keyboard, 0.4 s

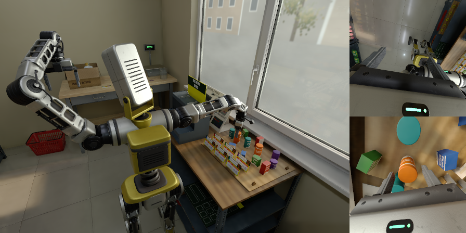R 477 785 1177, 0 100 0, -50 0 -87, 72. L -528 290 847, 0 100 0, 91 0 42, 110. Base. Camera 874, 0 48 88, 100 0 0

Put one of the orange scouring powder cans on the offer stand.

R> x38
